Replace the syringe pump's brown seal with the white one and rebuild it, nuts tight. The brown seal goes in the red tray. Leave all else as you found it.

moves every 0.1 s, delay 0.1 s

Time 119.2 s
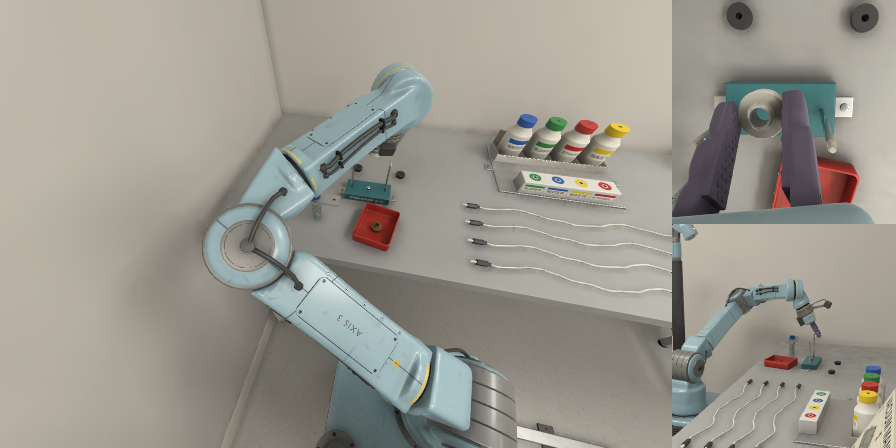C553 R524591375504586551600499493027e471566293

R497537489503510500500
R498538495502505500500
R500533498
R500524499
R500512500
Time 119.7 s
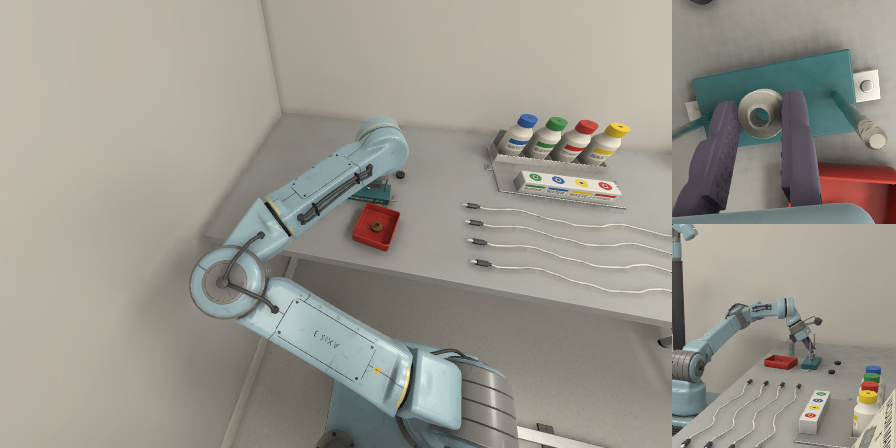C553 R523608371511584554598500480027e460585290

hold
hold
hold
R500504500
R500508499
R500509499
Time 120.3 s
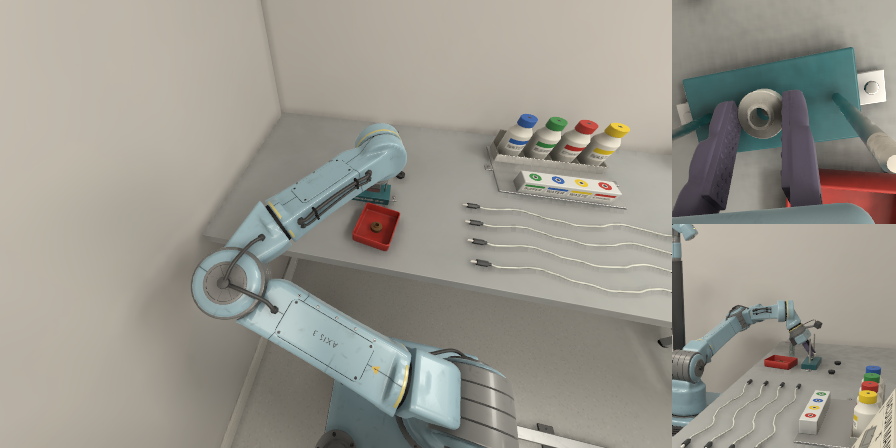C553 R523611371511584554598500480027e460587290

R500508500
R500508501
R500508501
R500508502
R500509502
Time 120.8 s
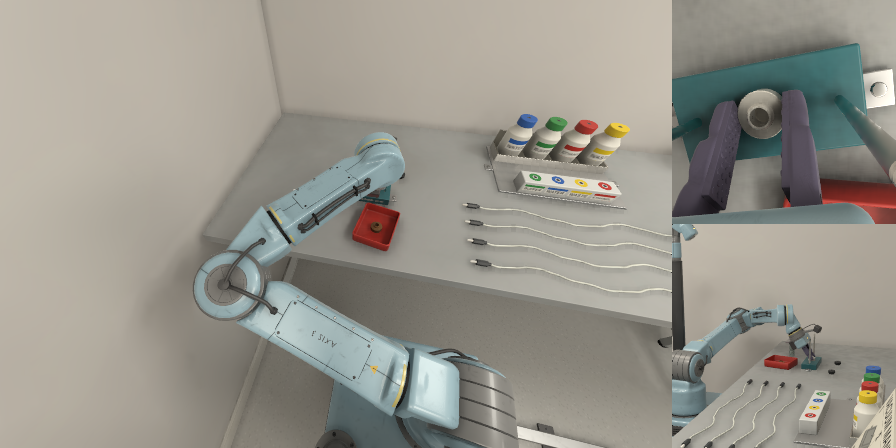C553 R523615371511583554598500480027e459590290

hold
R500509502
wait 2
R500505501
R500501500498500500510
R500500500498500500509
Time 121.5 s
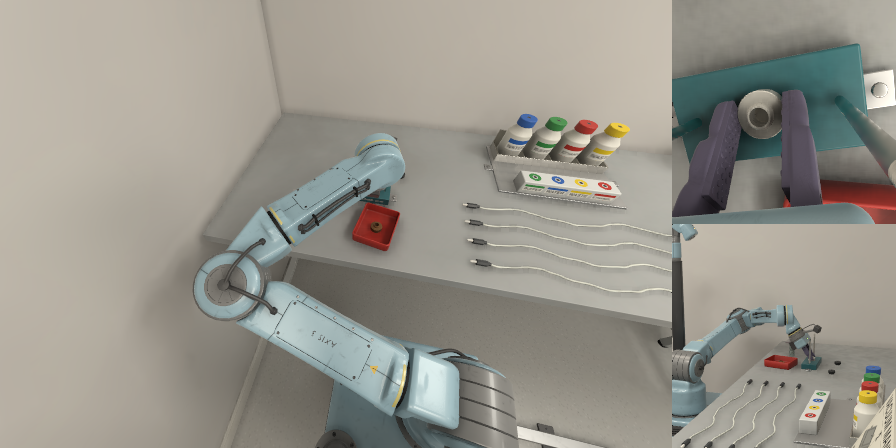C553 R523615371510583554598501480027e459590290

hold
hold
hold
hold
R501486500
R503470499
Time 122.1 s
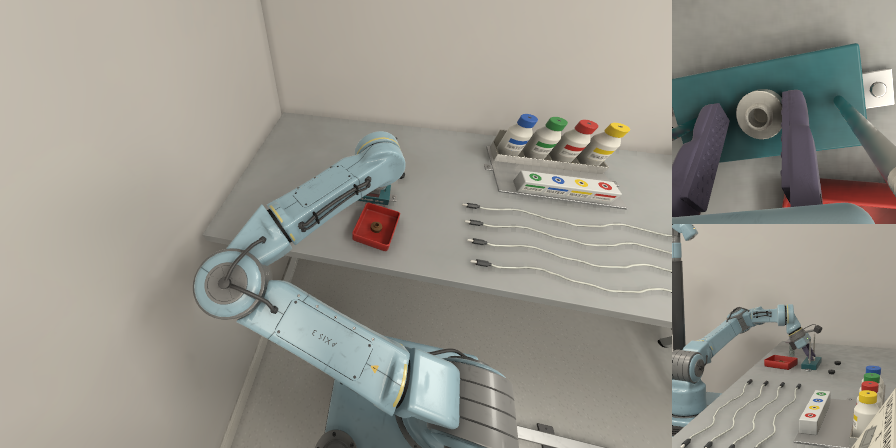C553 R523614371511584553598500480036e459589290

R503458499
R501452500
R500449500
R500450499500499499500
R495460498498494498500
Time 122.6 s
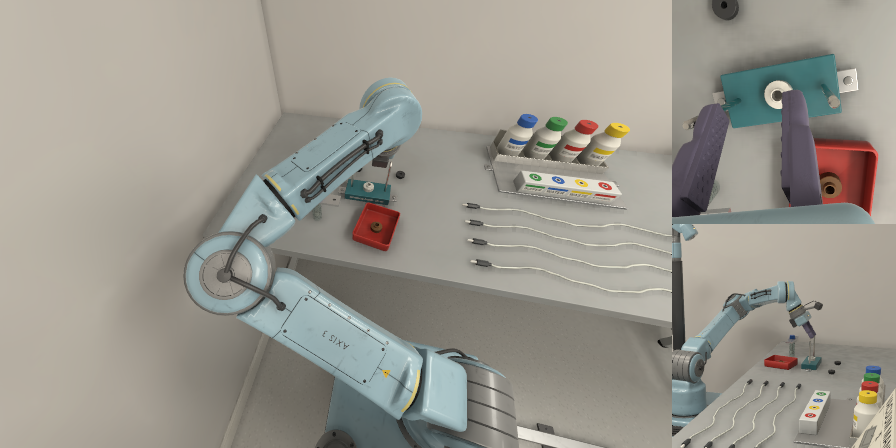C553 R524589370510584553598500480036e465573288

R488470496495487497510
R479487492491477496500
R472502489488468495500
R468509488489463495500
R467512488491462497500
